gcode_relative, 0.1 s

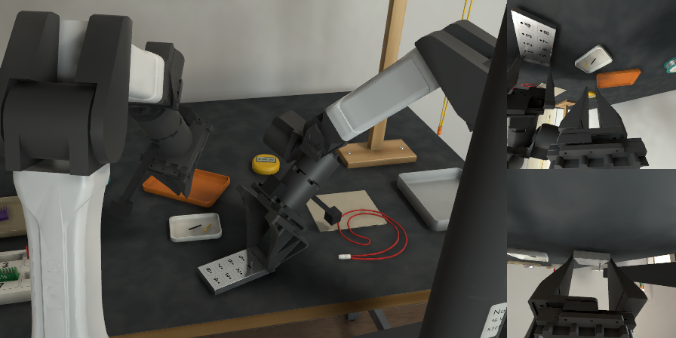R 391 7 17, -20 72 -67, -97 -25 1, 59. L 464 124 116, 43 -37 -83, 66 76 0, 13. Camera -275 232 621, 81 -25 -53, -28 -96 2

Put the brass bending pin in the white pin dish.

T1 G91 G1 X7.7 Y3.4 Z18.0 A0.1 B-0.4 C-1.8 S49.5
T2 G91 G1 X-7.0 Y12.3 Z6.6 A0.2 B0.1 C0.1 S41.4
